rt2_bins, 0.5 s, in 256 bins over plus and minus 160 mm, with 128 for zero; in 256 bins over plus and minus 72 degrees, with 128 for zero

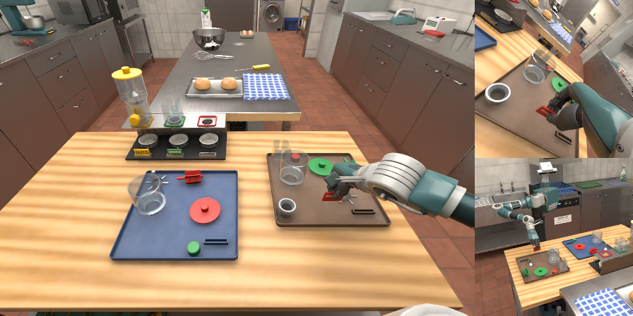R 334 -482 100, 8 -4 -100, 86 -49 9, 1, tips 15 38 125, 24 54 126, 7 55 126, -10 41 60, -21 40 54. Base. Head -30 41. Camera 123 -48 578, 65 -38 -65, -50 -86 0

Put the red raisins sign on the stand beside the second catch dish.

0 193 197 134 128 128 128 255 128 128 128 128 128 128 128 128 128 128 128 128 128 128 128 128 128 128 128 128
